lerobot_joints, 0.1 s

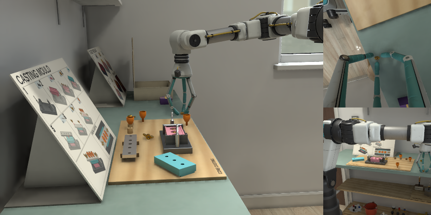R joints 98 82 -100 113 87 -83 71, 486 -493 12, 0 0 -100, 76 -66 0, 25, tips 0 -19 200, 16 10 199, -17 9 199. Torso joints 284. Base. Camera 473 851 334, 7 -97 -22, -100 -7 -2
{"j1.pos": 98.2, "j2.pos": 82.4, "j3.pos": -100.3, "j4.pos": 112.6, "j5.pos": 87.1, "j6.pos": -83.3, "j7.pos": 71.3, "grip.pos": 14, "thumb_x.pos": 0.0, "thumb_y.pos": -18.7, "thumb_z.pos": 199.6, "index_x.pos": 16.4, "index_y.pos": 9.7, "index_z.pos": 199.3, "middle_x.pos": -16.8, "middle_y.pos": 9.3, "middle_z.pos": 199.5, "t1.pos": 284.2, "forward.pos": 0.0, "left.pos": 0.0, "turn_left.pos": 0.0}

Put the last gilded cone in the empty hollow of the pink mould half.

{"j1.pos": 98.1, "j2.pos": 82.4, "j3.pos": -100.4, "j4.pos": 112.5, "j5.pos": 87.0, "j6.pos": -83.1, "j7.pos": 71.2, "grip.pos": 9, "thumb_x.pos": 0.0, "thumb_y.pos": -13.5, "thumb_z.pos": 199.6, "index_x.pos": 12.4, "index_y.pos": 7.7, "index_z.pos": 199.3, "middle_x.pos": -13.3, "middle_y.pos": 7.7, "middle_z.pos": 199.5, "t1.pos": 284.1, "forward.pos": 0.0, "left.pos": -0.1, "turn_left.pos": 0.0}
